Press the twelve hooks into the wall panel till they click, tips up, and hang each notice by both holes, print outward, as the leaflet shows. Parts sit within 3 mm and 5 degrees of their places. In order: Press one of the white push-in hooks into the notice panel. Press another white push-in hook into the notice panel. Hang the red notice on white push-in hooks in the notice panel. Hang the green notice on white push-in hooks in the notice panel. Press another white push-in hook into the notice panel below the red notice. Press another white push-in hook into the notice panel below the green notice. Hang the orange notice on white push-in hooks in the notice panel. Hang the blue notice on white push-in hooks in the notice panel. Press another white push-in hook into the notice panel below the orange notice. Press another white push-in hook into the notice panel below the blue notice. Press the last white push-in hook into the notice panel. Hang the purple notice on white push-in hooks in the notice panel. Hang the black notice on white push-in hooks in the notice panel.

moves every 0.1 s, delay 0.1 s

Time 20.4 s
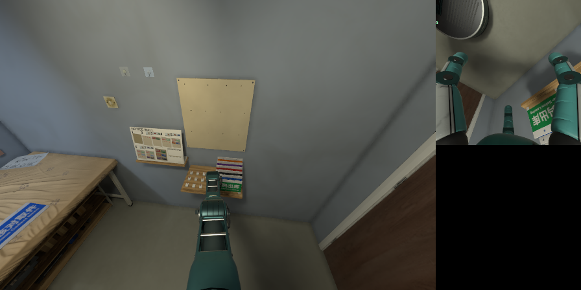C536 R497700356500600500493500600148t500416653i573542653m427542653e499617313 E497536

hold
R492506498501500501500t500506500i495497500m505497500
R478515495502500504500t500512500i490494500m510494500
R466521491503501506500t500511500i490494500m510494500
R459523488504501507500t500509500i491495500m509495500
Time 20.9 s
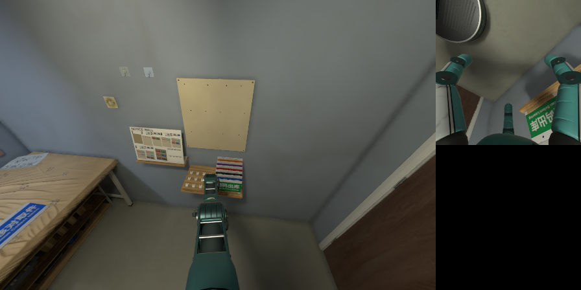C537 R490704355496600502494498600134t500425653i565538653m435538653e497618311 E497536

R455523483504501507500t500506500i491495500m509495500
R454520480504501508500t500505500i491495500m509495500
R455516477504501509500t500505500i491495500m509495500
R455512475504501509500t500507500i491495500m509495500
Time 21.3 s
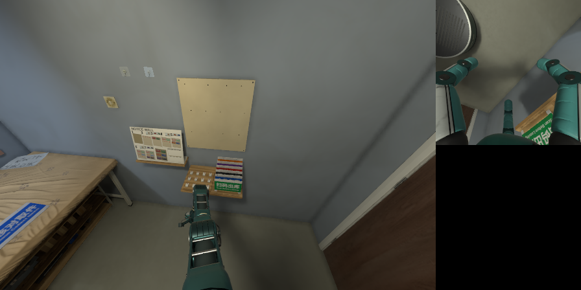C537 R471713347485599508496492600111t500433653i554531653m446531653e492629301 E497536

R456507472503501509500t500508500i490494500m510494500
R457503468503500509500t500508500i490494500m510494500
R459499466503500509500t500508500i490494500m510494500
R461495464503500509500t500508500i490494500m510494500
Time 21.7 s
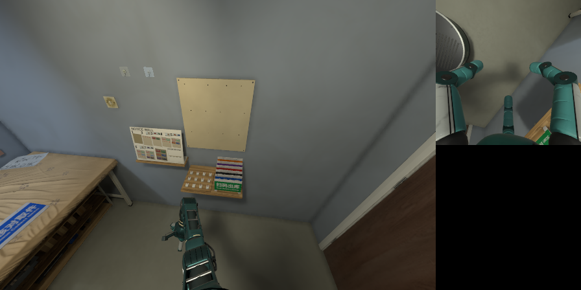C537 R454716336475596512498487599090t500442653i544526653m456526653e488641286 E497536

R464490462503500509500t500508500i489494500m511494500
R467487461502499509500t500509500i489494500m511494500
R469483461502499509500t500512500i489493500m511494500
R471480460502499508500t500512500i495497500m505497500
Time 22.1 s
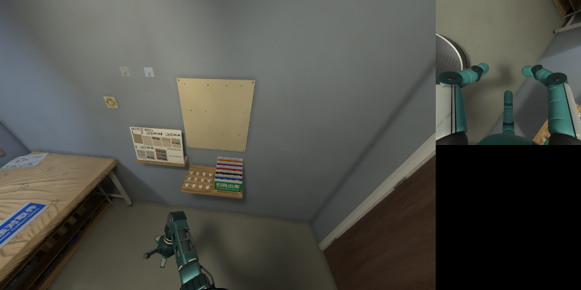C536 R435711317462591516500482598061t500454653i530517653m470517653e489649269 E497536

R473478460501498508500t500513499i495497499m505497499
R475476459501498508500t500510499i498499499m502499499
R477475459501498508500t500508497i486492495m514492495
R478474459500498508500t500502500i499499500m501499500
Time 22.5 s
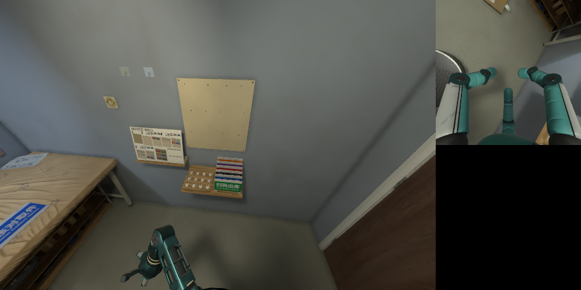C536 R424700299451586518500480598042t500469652i524514652m476514652e492653256 E497536

R479473460500498508500t500501500i499499500m501500500
R480472460500497508500t500512496i488493494m512493494
R482471460500497508500t500501501i503502501m497502501
R482470460500497508500t500501500i499500500m501500500
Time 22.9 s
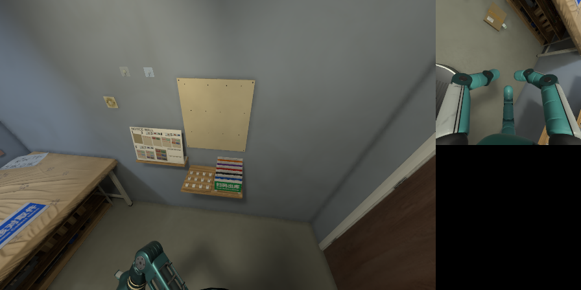C536 R414688281441579516499479598022t500477650i515508649m485509649e496654248 E497536

R483470459500497507500t500496503i509505504m491505504
R485470459499497508500
R486469460499498508500t500499501
R486468460500497508500
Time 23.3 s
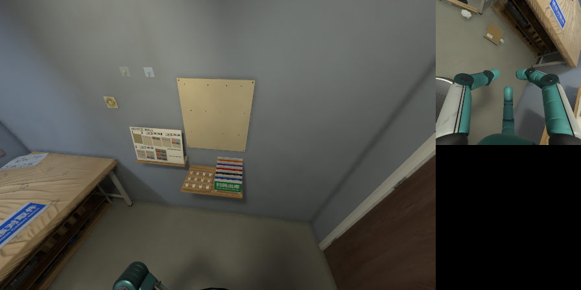C536 R407674263433572514498479598035t500473652i522513652m478513652e499655244 E497536

R486468460500497508500i501501500
R487468460499497509500
R487467460498497509500
R488467460499497509500
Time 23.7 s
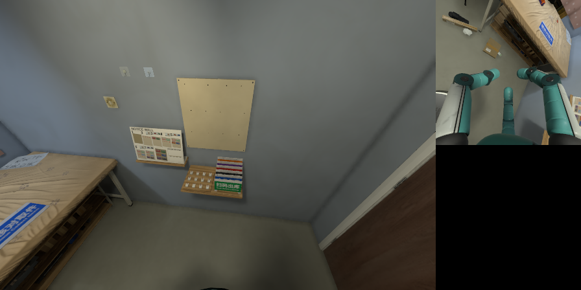C536 R401660245424564511497479598037t500473652i523513652m477513652e499655242 E497536

R490467459499497509500
R491467459498497509500
R491467460498497509500
R491467460498497509500
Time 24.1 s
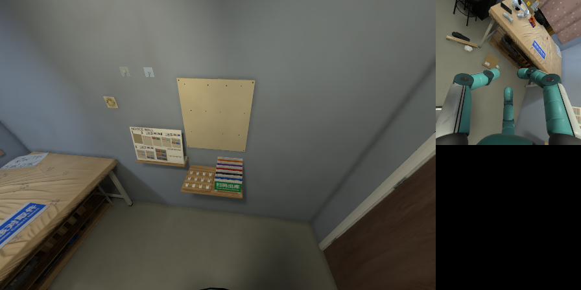C536 R397645227416554507496481598037t500473652i523513652m477513652e495654242 E497536

R492467459498497509500
R492467459498497509500
R494470464498497508500
R497475470498497506500
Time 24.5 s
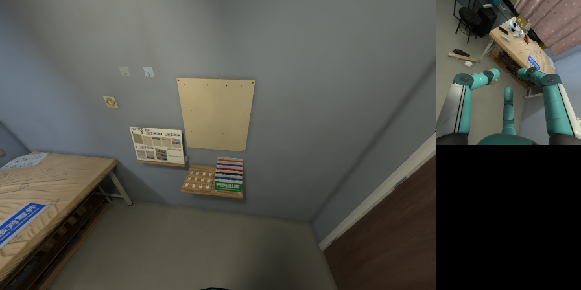C536 R393630209409542503495483598037t500473652i523514652m477513652e487653237 E497536

R499484480499498504500
R499494492
R500499500500500501500
R500500501
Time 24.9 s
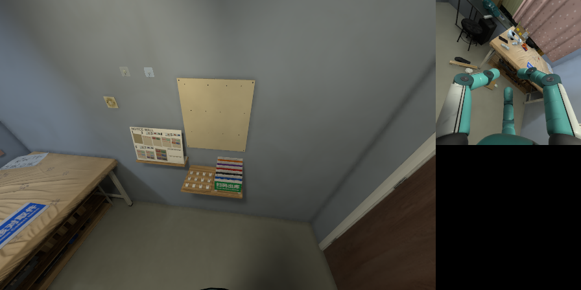C536 R393625202408538500494484598037t500473652i523514652m477513652e483652234 E497536

hold
B500500506
B500500520
B500500538
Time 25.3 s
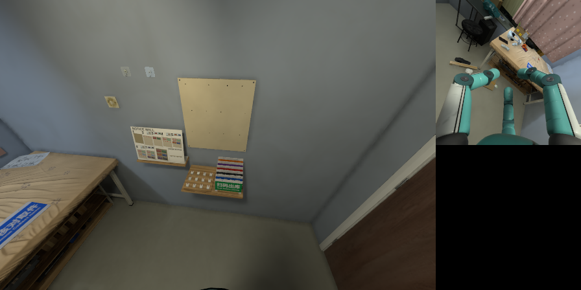C537 R392625202407537500494484598037t500473652i523514652m477513652e483652234 E497536

R500500499 B500500552
B500500560
B500500559
B500500551
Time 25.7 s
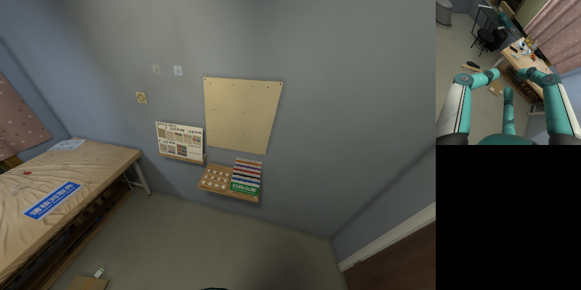C536 R393625202407538500494484598037t500473652i523514652m477513652e483652234 E497536

B500500535
B500500517
R501500502 B504500503
B511500498
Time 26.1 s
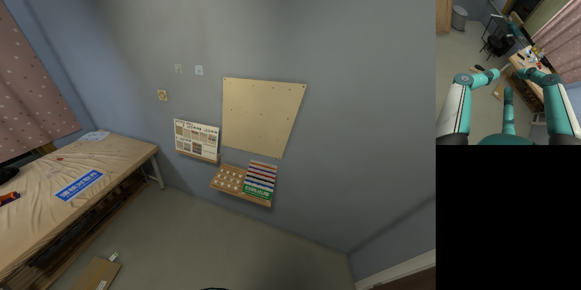C536 R393625202407537501494484598037t500473652i523514652m477513652e483652234 E497536

R500500502 B520500498
B529500499
B538500499
B545500499
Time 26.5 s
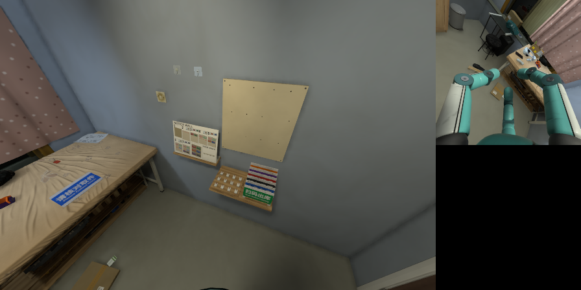C536 R393625202407537501494483598037t500473652i523514652m477513652e483652233 E497536

B551500499
B557500499
B562500499
B566500499
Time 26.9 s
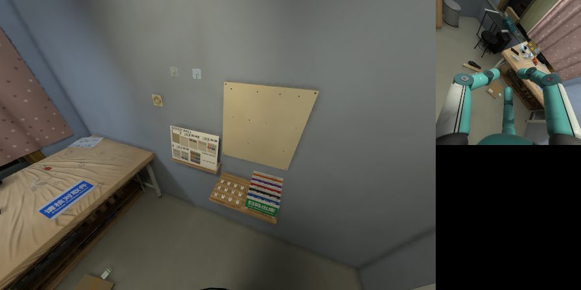C536 R393625202407537501494484598037t500473652i523514652m477513652e483652231 E497536

B568500499
B569500498
B569500498
B567500499
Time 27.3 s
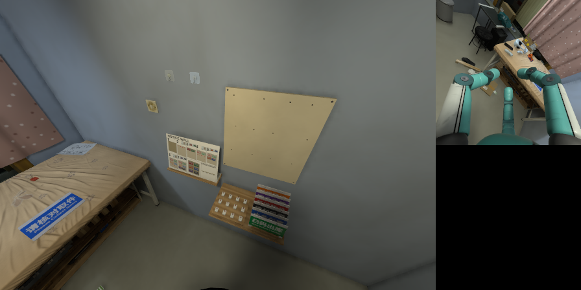C537 R393625202407537500494484599037t500473652i523514652m477513652e483652230 E497536

B564500499
B560500499
B556500499
B550500499
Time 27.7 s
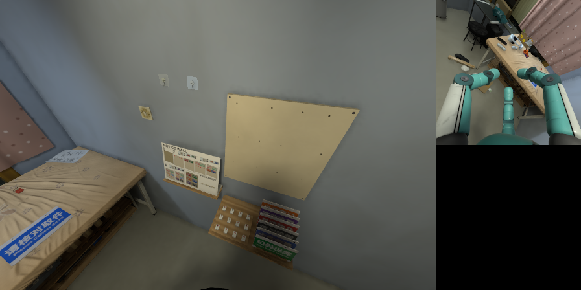C537 R393625202407537500494484599037t500473652i523514652m477513652e483652233 E497536

B542500499
B535500499
B526500499
B517500500
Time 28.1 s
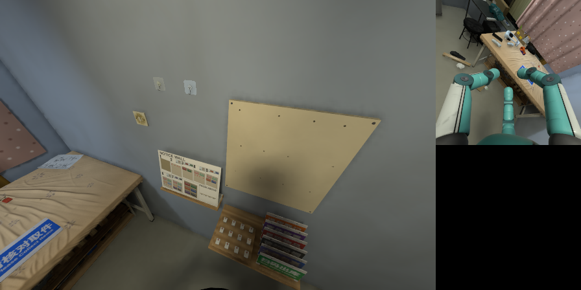C537 R393625201407538500494484599037t500473652i523514652m477513652e483652233 E497536

B508500500
B502500499
B500500494
B500500488
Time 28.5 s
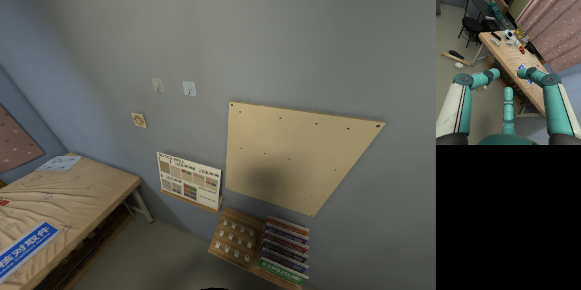C537 R393625202407538500494484599037t500473652i523514652m477513652e483652234 E497536

B500500481
B500500476
R500499502 B500500470
B500500465
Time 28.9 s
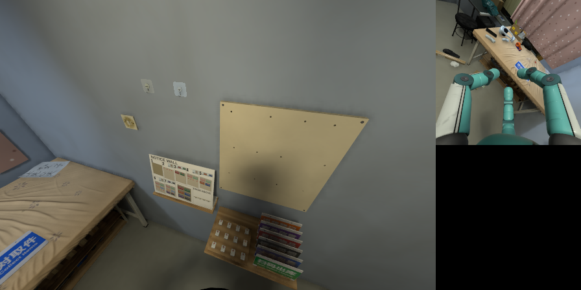C537 R393625202407538500494484599037t500473652i523514652m477513652e483652233 E497536

B500500460
B500500455
R500500501 B500500450
B500500445
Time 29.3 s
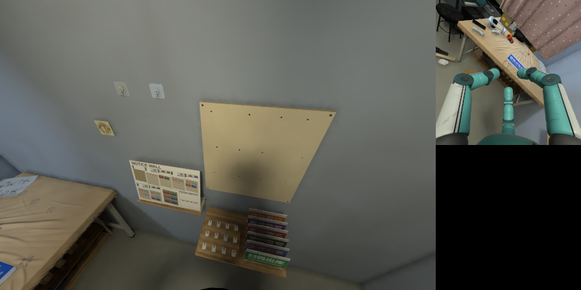C536 R393624202407537500494484598037t500473652i523514652m477513652e483652234 E497536

B500500440
B500500436
B500500433
B500500430
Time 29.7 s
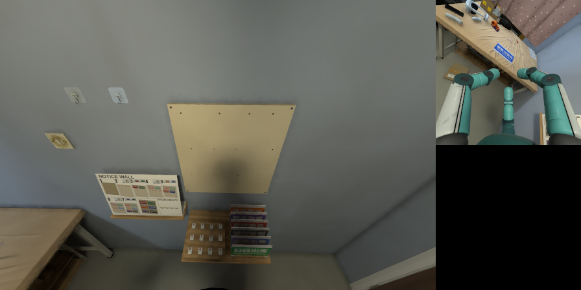C537 R393624202407537500494484598037t500473652i523514652m477513652e483652233 E497536

B500500427
B500500424
R500500501 B500500421
B500500419
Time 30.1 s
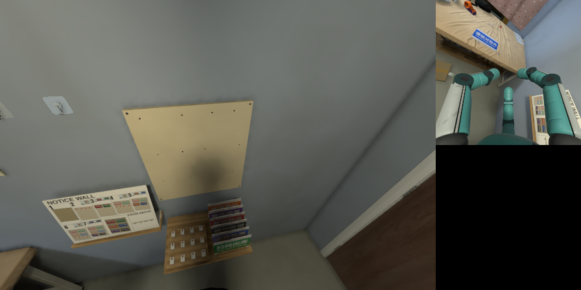C536 R393624202407538500494484598037t500473652i523514652m477513652e482652233 E497536

B500500417
B500500416
B500500415
B500500415
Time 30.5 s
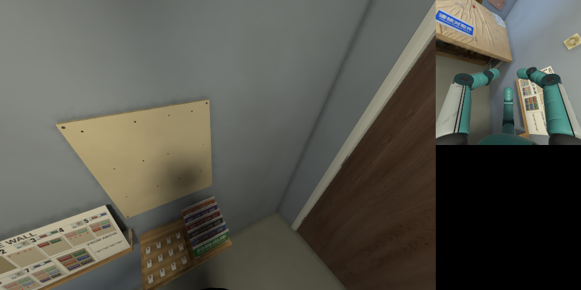C536 R392624202407538500494484598037t500473652i523514652m477513652e482652233 E497536

B500500414
B500500415
B500500416
B500500417
